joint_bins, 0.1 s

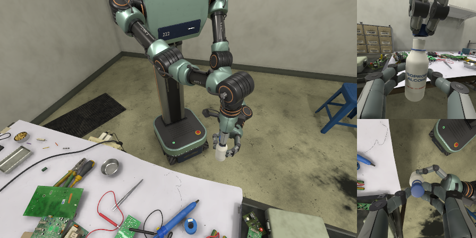R joints 59 -15 45 -5 -106 -125, 651 -83 194, -4 4 -100, -73 69 6, 17, tips 0 -17 144, 12 18 146, -12 16 145. L joints 29 -11 39 96 -54 -27, 647 -73 107, 50 -86 0, -86 -50 0, 36, tips 0 27 145, 12 -26 146, -12 -27 146. Torso joints 666. Camera 920 -360 688, -64 25 -72, 42 90 -6

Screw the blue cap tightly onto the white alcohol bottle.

128 128 126 128 129 128 4 128 128 128 128 128 128 128 128 128 128 128 128 128 128 128 43 128 128 128 128 128 128 128 128 128 128
